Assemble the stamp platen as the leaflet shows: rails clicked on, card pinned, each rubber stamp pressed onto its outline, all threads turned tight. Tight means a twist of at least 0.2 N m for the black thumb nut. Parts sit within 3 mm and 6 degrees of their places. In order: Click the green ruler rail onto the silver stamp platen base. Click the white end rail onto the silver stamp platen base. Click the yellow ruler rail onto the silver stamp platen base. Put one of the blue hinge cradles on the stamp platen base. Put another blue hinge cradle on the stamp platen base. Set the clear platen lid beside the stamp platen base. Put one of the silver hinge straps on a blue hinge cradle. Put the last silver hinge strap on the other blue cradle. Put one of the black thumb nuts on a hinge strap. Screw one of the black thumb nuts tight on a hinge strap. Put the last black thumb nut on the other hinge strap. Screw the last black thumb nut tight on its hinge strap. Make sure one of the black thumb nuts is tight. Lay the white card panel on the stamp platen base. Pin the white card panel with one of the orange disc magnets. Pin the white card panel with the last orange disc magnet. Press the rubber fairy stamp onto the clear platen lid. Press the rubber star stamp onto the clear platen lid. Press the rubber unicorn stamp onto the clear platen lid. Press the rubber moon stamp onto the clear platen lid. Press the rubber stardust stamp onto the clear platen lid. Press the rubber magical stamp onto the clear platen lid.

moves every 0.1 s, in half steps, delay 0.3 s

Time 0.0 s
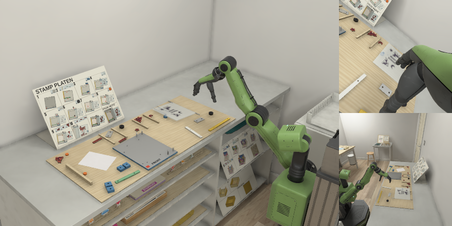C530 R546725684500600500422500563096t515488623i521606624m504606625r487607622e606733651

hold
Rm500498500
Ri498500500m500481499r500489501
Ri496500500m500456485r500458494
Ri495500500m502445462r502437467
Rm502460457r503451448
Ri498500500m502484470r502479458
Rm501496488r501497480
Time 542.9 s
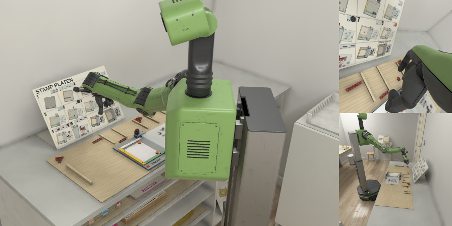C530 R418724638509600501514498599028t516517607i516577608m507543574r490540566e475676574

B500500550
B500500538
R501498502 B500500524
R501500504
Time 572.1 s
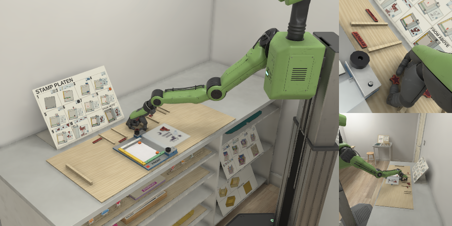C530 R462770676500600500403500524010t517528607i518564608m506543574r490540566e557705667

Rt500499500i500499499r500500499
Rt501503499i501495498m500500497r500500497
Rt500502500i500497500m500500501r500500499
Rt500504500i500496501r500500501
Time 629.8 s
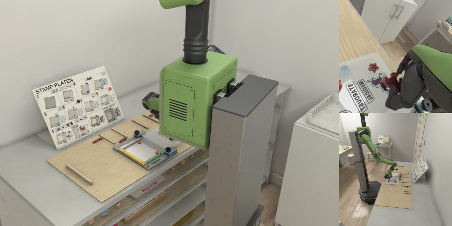C530 R509760643501600501597499476020t517522607i517570608m506543568r490541560e517683591

R502506506t500501499
Rm501500500r499500500
Rm500500501r500500501
R498500501500500500500
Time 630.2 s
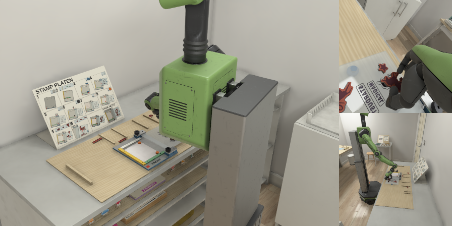C530 R509763646498600501597502476020t517523606i517571608m506544566r490542559e515680593

hold
hold
R500502500
R500504500500498500500
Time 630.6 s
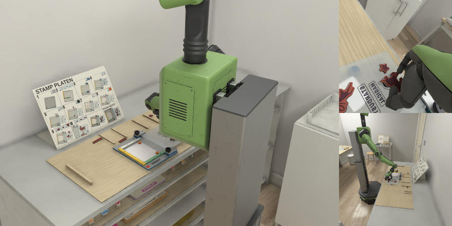C530 R509763646498600501597502476020t517522606i517571608m506544567r490542560e515680594

R500506500502498501500
R502508499502498501500
R500506500
R499504498498500501500
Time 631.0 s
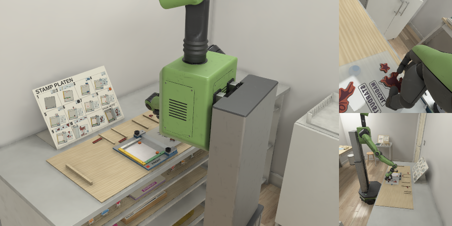C530 R509764646497600502597503477020t517522606i517571608m506544567r490542560e515681593

R499504498496500501500
hold
R500502500t499502499
hold
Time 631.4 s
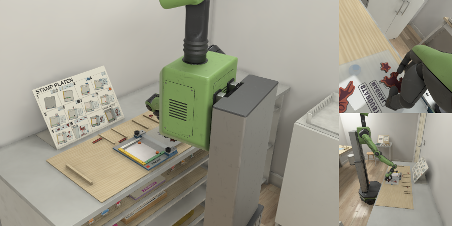C530 R510765646496600501597504477020t517522606i517570607m506544567r490542560e514680594

Rt500502499m500500499r500500499
Rt500501500i500499500m500500499r500500499
Rt500499500i500501500m500500501r500500501
Rt500497500i500502500m500500501r500500501
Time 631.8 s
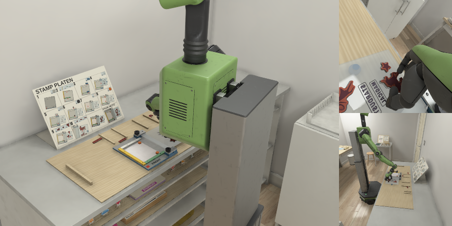C530 R510765646496600501597504477020t516522606i517570607m506544567r490542559e514679594

Rt500496500i500503500
Rt500498500
hold
Ri499502501
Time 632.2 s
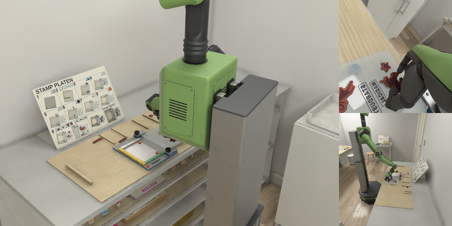C530 R510765646496600500597504477024t517519607i517572606m506544567r490542560e514679594

R500500500i499503501
R500496500
R500492500501500498500
R498484501m500500501r500500501
R500478500503500497500m500499504r500499503
R500474500505500496500m500499505r500499504
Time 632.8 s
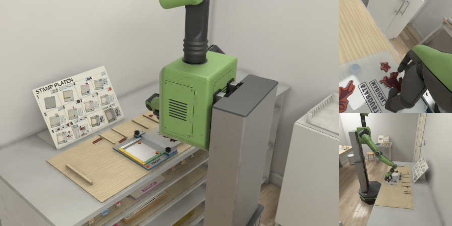C530 R509764646497600501597503477025t517519606i516575607m506544567r490542560e515680593

R501478498503500497500m500500504r500499504
R499486498501500498500m500500503r500499503
hold
hold
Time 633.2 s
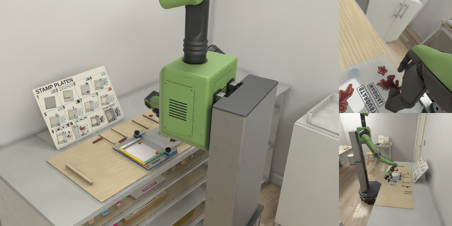C530 R510759646500600503597501477025t517519606i516575607m506543572r490541564e519683591

hold
R483502505497500505500
R467506509496500509500
R461506511497500511500
R463506510499500511500
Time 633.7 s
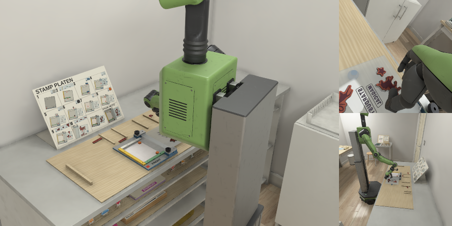C530 R509759646500600503597501477025t517519606i516575607m506543574r490540566e518682592

R477506506500500508500
R494508502501500504500
R502508499502500501500
R500508500502500501500
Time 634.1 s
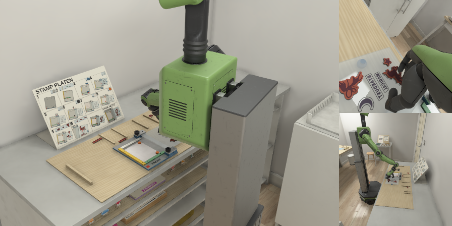C530 R501760649492600501597508477025t517519606i516575607m506543574r490540566e510676595

R500508500502500501500
R498506501
R500504500
R500504500502500501500
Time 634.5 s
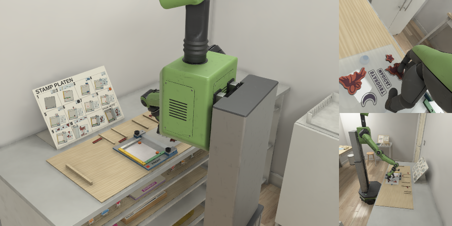C530 R501762649491600503597510477025t517519606i516575607m506543574r490540566e510677595

Ri500499501
hold
hold
R499476502503498495500t500504500i500496501
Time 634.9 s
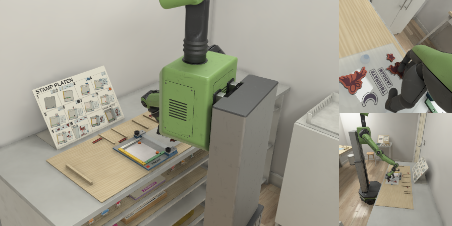C530 R501763649490599504597511477025t517519606i516575607m506543574r490540566e510677595

R499450502504494493500t501511500i501488501
R514456506507480496500
R529476508506464500500t501507500i501494500
R535492507504454501500t500499500i501498499
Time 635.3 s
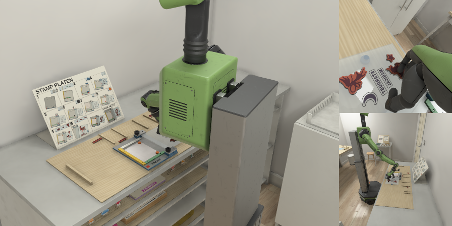C530 R501759649492600505597509478021t517521607i517572608m506543574r490540566e515681592

R535498505504450499500t500504497i502490495m500500498r500500498
R531498500504448499500t500499500i500499500m500500501r500500501
R526494495501446498500t500501500i500499501m500500501r500500501
R521492486501448496500t500500501i499504502
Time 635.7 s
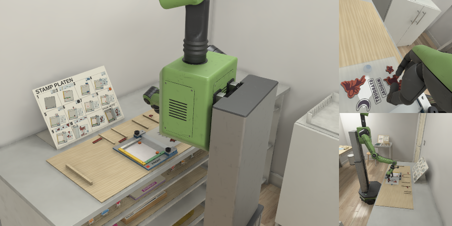C530 R507754651491599507599508506009t518529607i518563608m506543574r490540566e531689587

R517490481501448496500
R513488473500448494500
R510484470500448492500
R507484465498448492500
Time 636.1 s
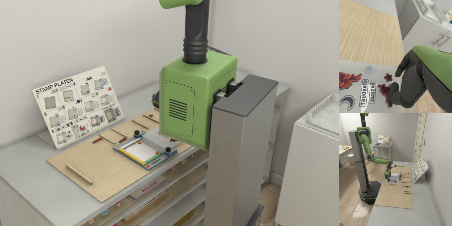C530 R512753649491599505589506544006t517531606i518562608m506543574r490540566e547691582

R505482459498448492500
R503480451497448490500
R502480448497450490500
R500482446498452492500
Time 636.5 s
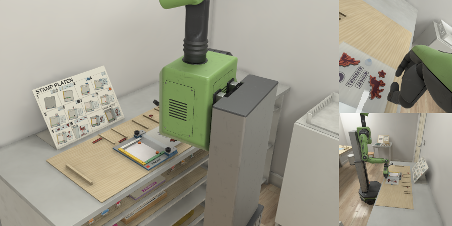C530 R514749642496600502565501576006t517531606i518562608m506543574r490540566e562690578

R497482445498454492500
R497484451498462492500
R498488461498472494500
R498494478499484496500
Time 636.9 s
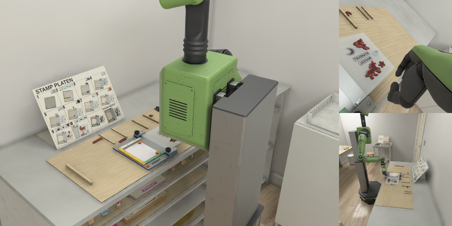C530 R515745630502600500533499595006t517531606i518562608m506543574r490540566e574686574

hold
hold
R498502499500500500500
hold
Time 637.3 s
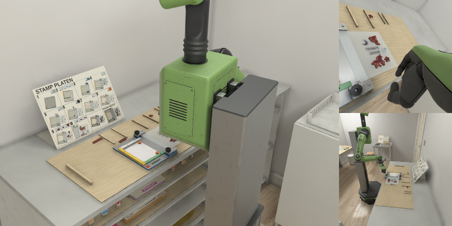C530 R515742624506600499515500599006t517531606i518562608m506543574r490540566e578685573

B500500503
B500500509
R500500500 B500500517
B500500525
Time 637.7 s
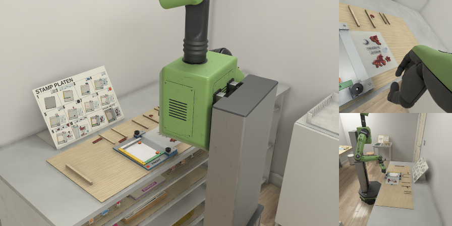C530 R515742624506600499514500599006t517531606i518562608m506543574r490540566e578685573

R498500501500500500500 B500500533
B500500539
B500500545
B500500552
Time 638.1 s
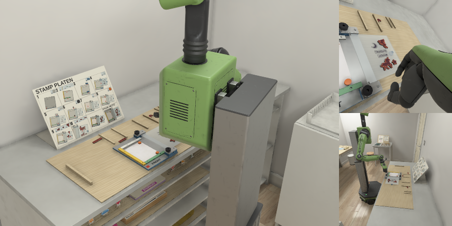C530 R505742623506600499507500600006t517531606i518562608m506543574r490540566e572685576

R498498499 B500500557
B500500562
B500500567
B500500572
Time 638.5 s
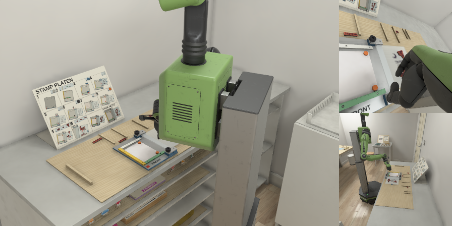C530 R485742618506600500492500600006t517531606i518562608m506543574r490540566e558685582

B500500576
B500500578
B500500580
B500500583
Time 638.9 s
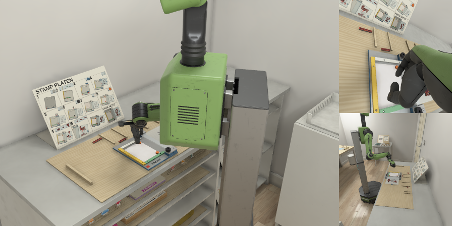C530 R459742606506600502471500596006t517531606i518562608m506543574r490540566e538685586

R499500498 B500500584
B500500584
B500500584
B500500583
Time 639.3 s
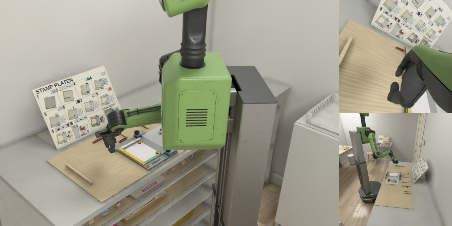C530 R432742586505600503448500586006t517531606i518562608m506543574r490540566e513685586

B500500581
B500500579
B500500576
B500500572
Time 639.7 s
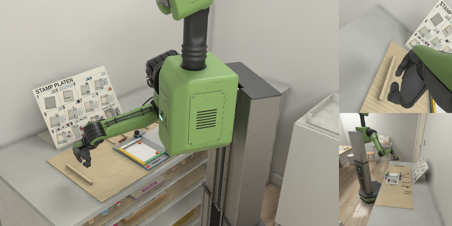C530 R411742559505600504429500570006t517531606i518562608m506543574r490540566e490685580

B500500568
B500500564
B500500558
R501500502 B500500552
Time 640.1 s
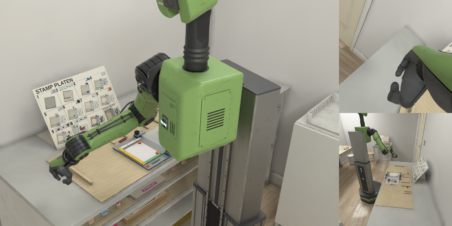C530 R399742532504600505415500553006t517531606i518562608m506543574r490540566e471685569

B500500546
B500500540
B500500533
B500500526
